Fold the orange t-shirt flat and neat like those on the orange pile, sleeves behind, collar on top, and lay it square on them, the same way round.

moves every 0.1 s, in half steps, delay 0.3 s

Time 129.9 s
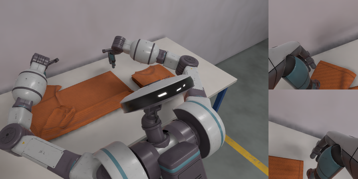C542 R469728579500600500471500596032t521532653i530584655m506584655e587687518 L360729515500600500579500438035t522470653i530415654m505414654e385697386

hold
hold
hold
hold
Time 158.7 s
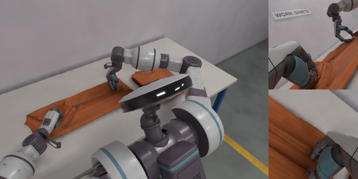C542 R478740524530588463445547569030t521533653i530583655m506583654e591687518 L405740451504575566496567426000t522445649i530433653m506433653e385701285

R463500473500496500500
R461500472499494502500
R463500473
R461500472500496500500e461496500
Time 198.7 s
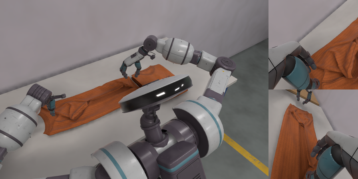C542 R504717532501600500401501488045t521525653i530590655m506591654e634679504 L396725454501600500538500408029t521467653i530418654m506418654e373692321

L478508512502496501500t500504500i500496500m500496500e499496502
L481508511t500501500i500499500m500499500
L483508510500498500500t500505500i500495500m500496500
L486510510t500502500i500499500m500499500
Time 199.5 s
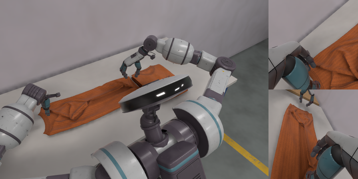C542 R504717532501600500401501488045t521525653i530590655m506591654e634679504 L387729458500600500541500409042t521473653i530411655m506411654e373693323

L500500500t500512500i500489500m500489500
Lt500512500i500489500m500489500
Lt501512500i500489500m500489500
Lt501511500i500489500m500489500
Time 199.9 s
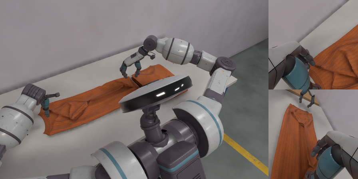C542 R504717532501600500401501488045t521525653i530590655m506591654e634679504 L386730459500600500541500409063t521483653i530400655m506400654e373694324

Lm500492500
hold
Lt500498500i500502500m500502500
L500506500t500493500i500506500m500507500
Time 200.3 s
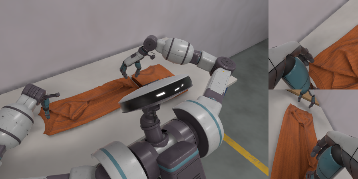C542 R504717532501600500401501488045t521525653i530590655m506591654e634679504 L386730459500600500541500409091t522497653i530387655m506387654e373694324

L500514500t500490500i500509500m500510500
L498520499500498500500t500489500i500510500m500511500
L497524501t500499500i500501500m500501500
L497526501500498500500t500492500i500506500m500503500
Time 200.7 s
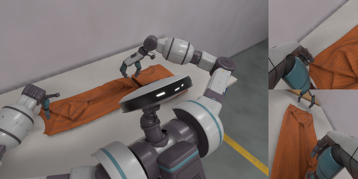C542 R504717532501600500401501488045t521525653i530590655m506591654e634679504 L386730459500600500541500409086t522495653i530389655m506389654e373694324

L497528501t499500500i500502500m500502500
L498530499500498500500t500497500i500505500m500505500
L498530499500496500500t500496500i500503500m500502500
L497528501t500490499i500506499m500503499
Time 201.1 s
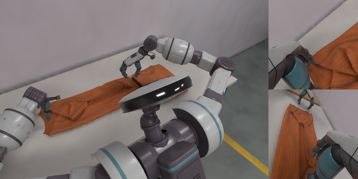C542 R504717532501600500401501488045t521525653i530590655m506591654e634679504 L386735459500600500542500409072t522488653i530396655m506395654e373695323

L497526501498498499500t500500499i499500500m500500499
L497522501t500503500i500498500m500499500
L500518500
L500512500
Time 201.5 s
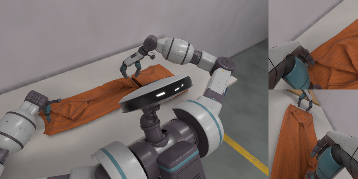C542 R504717532501600500401501488045t521525653i530590655m506591654e634679504 L385741459501600500544499410061t522481653i530401654m506399654e374698323

hold
hold
hold
hold
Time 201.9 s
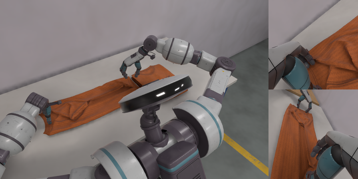C542 R504717532501600500401501488045t521525653i530590655m506591654e634679504 L385744459501600499544499410068t521486653i530398655m506398654e374699323

L500502500
L500504500
L500506500
hold
L500504500
L500504500
L500506500
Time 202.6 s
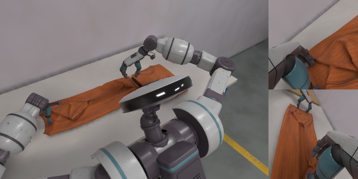C542 R504717532501600500401501488045t521525653i530590655m506591654e634679504 L385745459501600499544499410068t521486653i530398655m506398654e374700323

L500506500
hold
L500504500
L500506500
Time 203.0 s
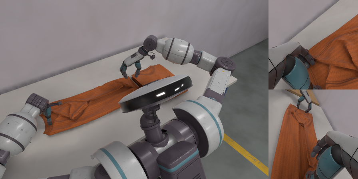C542 R504717532501600500401501488045t521525653i530590655m506591654e634679504 L385746459501600499544499410068t521486653i530398655m506398654e374700323

hold
R500500500
Li500499500
hold
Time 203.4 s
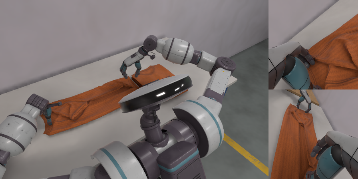C542 R504717532501600500401501488045t521525653i530590655m506591654e634679504 L385747459501600499544499410068t521486653i530398654m506398654e374700323

hold
L498504499
L496504495497498501500
L493504493497496501500
L491504492
L491506489498496499500m500501501
L487506487498496499500
L487504484498496499500
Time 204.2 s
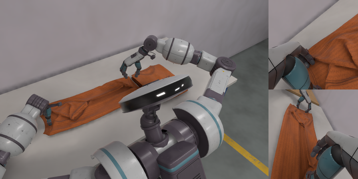C542 R504717532501600500401501488045t521525653i530590655m506591654e634679504 L385747459500600499545499411069t521486653i530397654m506397654e374700322

L487504484498494499500i500501501
L487506484
L485506483497494501500
L483506482497494501500
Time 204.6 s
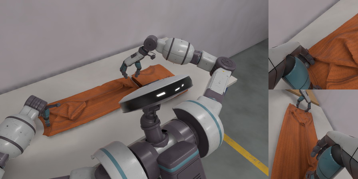C542 R504717532501600500401501488045t521525653i530590655m506591654e634679504 L383747456501600499547499412068t521486653i530397654m506398655e374700320

L485506480498494499500i499501500m499500499
L485506480498494499500
L486504478498494499500
L486504478497494498500i499501499
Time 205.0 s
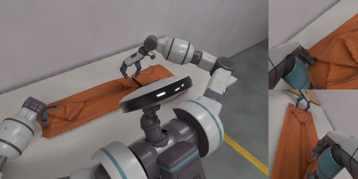C542 R504717532501600500401501488045t521525653i530590655m506591654e634679504 L380747453500600500551500414068t521486653i530398655m506398655e375699317

L486506478496494499500m501500500
L486504481497494501500
L487504479498494499500
L487504479498494499500m500499500
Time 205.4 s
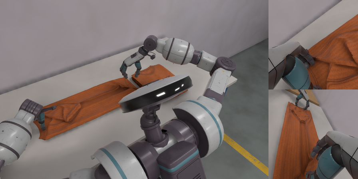C542 R504717532501600500401501488045t521525653i530590655m506591654e634679504 L377747449501600500554499416068t521486653i530398655m505398654e375698312

L487504479i501500500
L489504481497496501500m500499501
L490504483498496499500
L490504483498496499500
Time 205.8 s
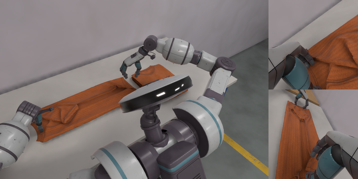C542 R504717532501600500401501488045t521525653i530590655m506591654e634679504 L375747445501600499557499418068t521486653i529398654m506398654e376697309

L491506484498496499500
L493506488i499500501m499500500
hold
hold
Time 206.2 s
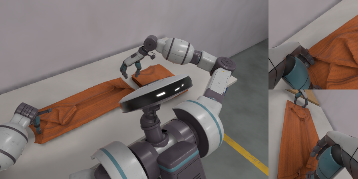C542 R504717532501600500401501488045t521525653i530590655m506591654e634679504 L373747442500600499559499419068t521486653i530398654m506397655e377696306

hold
Lm500501500
R499502497 L497500498
R500504493500496500500 L497486498
R502506487500492500500 L498472499
R504508483500488500500 L500462500i500501499
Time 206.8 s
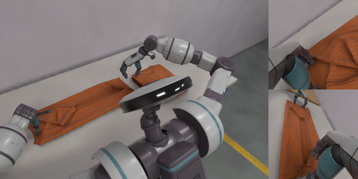C542 R504717532501600500401501488045t521525653i530590655m506591654e634679504 L373746441500600499559499419068t521486653i530398655m505397655e377696305

R505512482500486500500 L502466501
R505514482499484502500 L506472506500506500500
R505514482499484502500 L507478512500510500500t500499500
R505514482500482500500 L509478516500512500500
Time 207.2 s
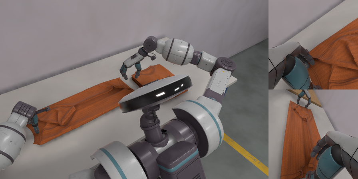C542 R504718529501600500401501483045t521525653i530590655m506591654e635679504 L372742440501600499560498420068t521486653i529398655m505398655e377695305

R503516481500482500500e500498500 L512478518498514499500i500501501m500501500
R502520482500482500500 L517476521500516500500t500499500
R502520482498482499500 L522474525500516500500i500501500
R503522485498480499500 L526476530500516500500t500495500i500503500m500502500
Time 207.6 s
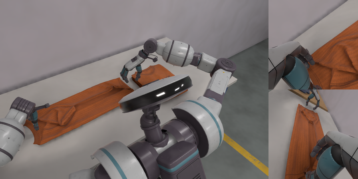C542 R505721525500600500404500472045t521525653i530590655m506591654e635680504 L374737442501600499555498416067t521486653i530399654m505398655e376694307

R502522487500480500500 L530476535500518500500t500499500i500500499m500501500e493496536
R501522488500482500500 L534476540500518500500t500496500i500503500m500502500e492494540
R501522488500482500500 L540474544500518500500t499500500i501500500
R500522493500482500500 L544476549500520500500
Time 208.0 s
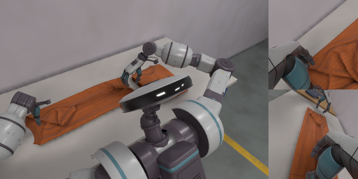C542 R506724522500600500408500461045t521525653i530590655m506591654e634681504 L377732446501600498547498411066t522485653i529400655m505399655e375694312

R501522496500484500500 L550476555501522498500
R499520497498486499500 L554478560501522498500
R501520496498488499500 L558478564500522500500t500499500i499501500m500501500
R499518497500488500500 L562480569500522500500e499498584
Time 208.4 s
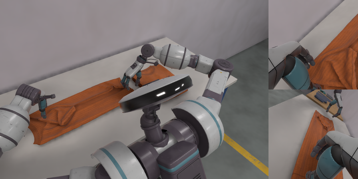C542 R506729520500600501415500447045t521525653i530590655m506591654e632683505 L385727456500600498533498406061t521482653i530402655m506401655e373694322

R501512498500492500500 L569482573500522500500e501496588
R500506500500496500500 L572484575500522500500e505500593
L574486579500524500500t500499500i500501500m500501500e510504596
L575488582501524498500e515502597
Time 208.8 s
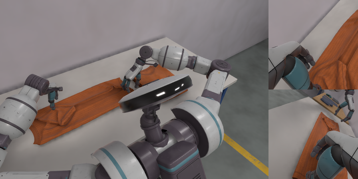C542 R506733519500600500420500440045t521525653i530590655m506591654e630684506 L397722469500600498517498402060t521482653i530402655m506402655e373695337

L579490582501524498500e519500600
L581494584500524500500m500501500e524502601
L583496585502524501500t500499500e530502602
L583496585503524499500t500495500i500503500m500502500e535502598
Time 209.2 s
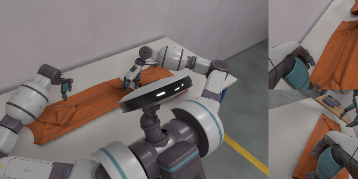C542 R506734519500600500421500438045t521525653i530590655m506591654e630685506 L412719485500600498501498400059t521481653i529403655m506402655e375695357

L581500584501524498500t501500500i501500500m500501500e539502596
L579502582501524498500t500496500i500503500m500502500e543502594
L578506581502524501500t500501500i500501500e545502591
L576506577502524501500e548502586
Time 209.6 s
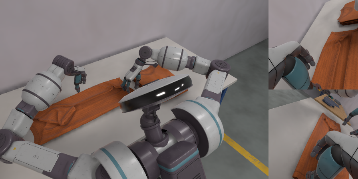C542 R506734519500600500421500438045t521525653i530590655m506591654e630685506 L429718503500600497484497401056t521480653i529403655m506403655e381695378

L573510574503524499500t500501500e550504580
L570510571503522499500
L566514566501522498500t500499500i500501500m500501500
L562514561501522498500
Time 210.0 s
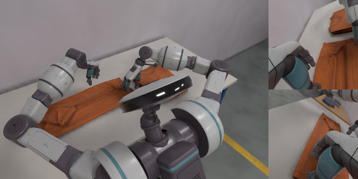C542 R506734519500600500421500438045t521525653i530590655m506591654e630685506 L445719519500600497467497406053t521479653i530405655m506405655e390695398

L557518558503522499500
L554518553502520501500t500499500
L548520547502520501500i500501500m500501500e549500550
L544520542500520500500t500495499i500503499m500502499e545502540
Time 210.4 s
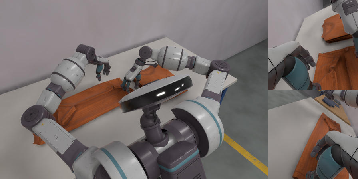C542 R506734519500600500421500438045t521525653i530590655m506591654e630685506 L458722533500600497452498412053t521479653i530406655m506406655e401696413

L538522537503518499500t500499500i500501500m500501500e542504538
L534522532501518498500t500496500i500502500m500502500
L528522526502516501500t500501500i500500501m500501500
L524522521500516500500t499500500
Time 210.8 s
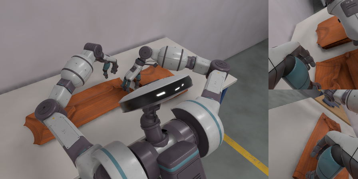C542 R506734519500600500421500438045t521525653i530590655m506591654e630685506 L469726543500600498439498421050t521477653i530407655m506407655e412696424

L519522518500516500500t499500500
L514522514500514500500
L512520511502512501500t500499500i500501499m500501500
L509518508502512501500
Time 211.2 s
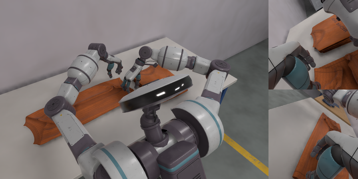C542 R506734519500600500421500438045t521525653i530590655m506591654e630685506 L475730549500600498430498428047t521476653i530408655m506409654e420698430

L507514504501510498500i500501500
hold
hold
L500498500
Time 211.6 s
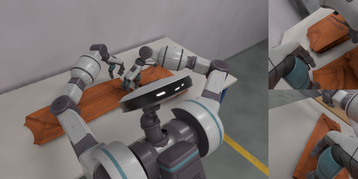C542 R506734519500600500421500438045t521525653i530590655m506591654e630685506 L477734551499600498423498436046t521475653i530409654m506409654e425699433

hold
R500502500 L500502500
R500508500 L500508500
R500514500 L501514498
R500518500 L502518497501500503500
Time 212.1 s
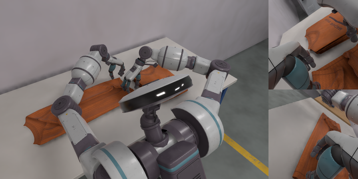C542 R506734519500600500421500438045t521525653i530590655m506591654e630685506 L478735552500600498422499437045t521475653i530409655m506410654e426700433

R500520500 L502520494
R501522498 L502520494
R499522497500498500500 L501522496
R498522499 L501522496
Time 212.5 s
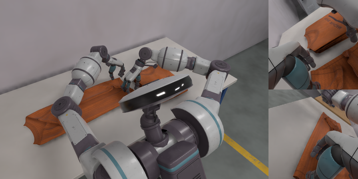C542 R506736519500600500421500438045t521525653i530590655m506591654e630685506 L478738551499600499422499437045t521475653i530409655m506410654e425701433

R500520500 L501520496e495506497
R500518500 L501516496
R500512500e503496499 L502510497502502501500
R500506500
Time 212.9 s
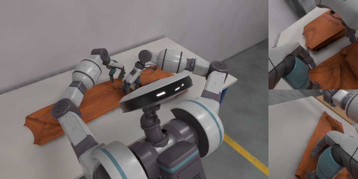C542 R506740519500600500422500438045t521525653i530590655m506591654e630687506 L478741550499600499422498437045t521475653i530409655m506410654e425704432

L500502500
hold
Ri499501500
hold
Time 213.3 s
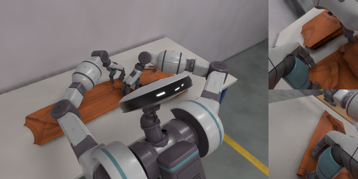C542 R506743519500600500422500438045t521525653i530590655m506591654e630687506 L478744550498600499422498438045t521475653i530409655m506410654e424705431

R500502500 L500502500
R500504500 L500504500
R500506500 L500508500
R500508500 L500508500
R500508500 L500508500
Ri501500500 L500508500
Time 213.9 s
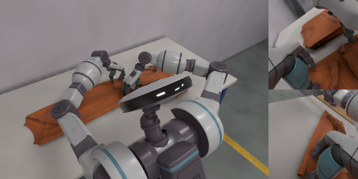C542 R506744519500600500422500438045t521525653i529591655m506591654e630687506 L478745550498600499422498438045t521475653i530409655m506410654e424705431

L499510502m500499500
R500506500 L499510502
Lm500499501
R500508500
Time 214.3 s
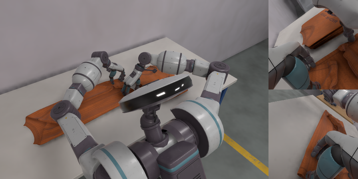C542 R506744518500600500422500438045t521525653i529591655m506591654e630687506 L478746550498600499422498438045t521475653i530409655m506410654e424706431

Rm501500501 Lt501499500
Lm500498501
Li501499499
hold
Rm500501500
hold
Lm500497502
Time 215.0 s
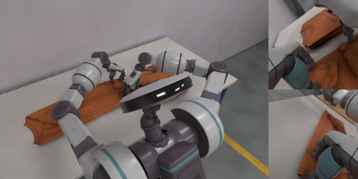C542 R506745518500600500422500438045t521525653i530590654m506590655e630687506 L478746550498600500422499438045t521475653i530410655m506410654e424706431

Ri499501500m499501500 Li500500501
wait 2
L500510500498500499500i499501500
R499508502 Lm500499500
R497508501t501507499i500496500m500498500 L498508499t500494499i500504499m500502499
R496508499t501516497i500491498m501495499 L496508499t501486498i500509499m500505499
R497508498t502524495i500485497m501492498 L494508498t502478495i500514497m500507498
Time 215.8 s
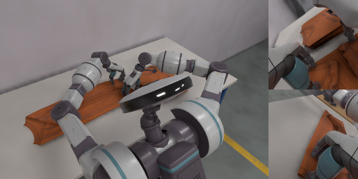C542 R506745518500600500422500438046t521525653i529591654m505591654e630687506 L478746550499600500422499438045t521475653i530409655m506410655e424707431

R497508498t502523494i500485496m500492498 L494508498t502477494i500515496m500508498
R497506498t502516496i500488498m500493499 L495508497t501482495i500512497m500508499
R497506498t501510497i500492498m500494499 L495506497t501489497i500508498m500506500
R497506498t500506499i500494499 L493504496m500505501
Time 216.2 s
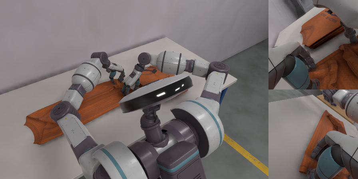C542 R505745518500600500422500438026t522538651i529583653m506586653e629688506 L478747549499600500422499438027t522464651i530417653m506414653e424707430

R497508498t500507499i500493499m500495500 L492506497t501493498i500506499m500505500
R497508498t500506499i500494499 L494508498t500494499
R497508498t501509498i500492499m500495500 L494508498t500492499i500507499m500504500
R497508498t501507498i500494499 L492508497t500494499m500504500
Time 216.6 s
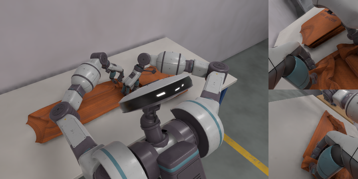C542 R505745517500600500422500438007t523550648i529574652m506579652e629688507 L477747549499600500422499438006t523450648i530427651m506422652e423707430

R495508497t501509498i500493499m500496500 L492510497t501491497i499509498m500505499
R495510497t501508498 L492510497t500493498i499508498m500505499
R495510497t501513496i500491497m500495499 Lt501489496i499511497m500506499
R495510497t501513496i500491497 L494510498
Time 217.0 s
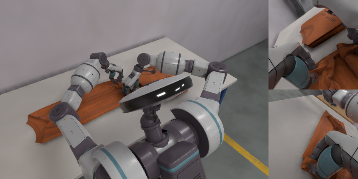C542 R504745517500600500422500438005t522549650i529573653m506575652e629688507 L477747548499600500422499438004t523449649i530427652m506424653e422708429

R495508497t502516494i500489496m500494498 L493510496t501486495i500512496m500506498
R494508498t502517494i500488496 Li500512496
R494510498 L492510497t502485495i500513496
R493510496m501494498 L492510497m501506499
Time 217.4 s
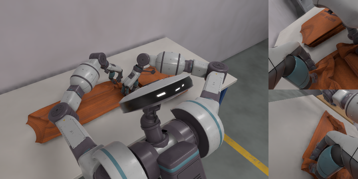C542 R503745516500600500422500438003t522549651i530571653m506573653e628688507 L476747548499600500422499438003t522450650i529428653m506427653e422708429

R495508497t502517493i499488495 L492510497t502485494m501506498
Lt502484494i500514495m501507498
Rm500494498
hold
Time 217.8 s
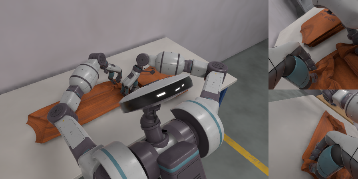C542 R503745516500600500422500438002t522549651i530571653m506572653e627688507 L475747547499600500422499438002t523450650i529428654m505427653e421708428

R498510499 Lt501483494
Rt502518494i500487496
hold
Li500515494m500507497
Rt502519493i500486495m500493498
hold
Rt502520492m500492497 Lt501483493
R500510500
Ri499486494
